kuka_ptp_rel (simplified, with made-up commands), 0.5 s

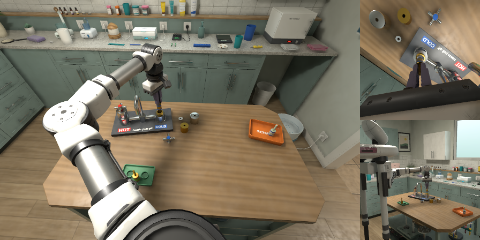R joints -44 96 88 78 85 93 -84, 842 50 990, 1 -1 -100, -77 64 -2, 7. Torso joints 669. Base. Head -4 46. Camera 251 -6 1462, 70 -5 -72, -8 -100 0

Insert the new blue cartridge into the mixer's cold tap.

PTP_REL {A1 -0.06, A2 -1.77, A3 1.51, A4 0.44, A5 1.39, A6 -1.86, A7 -0.18}
GRIP(0.0)
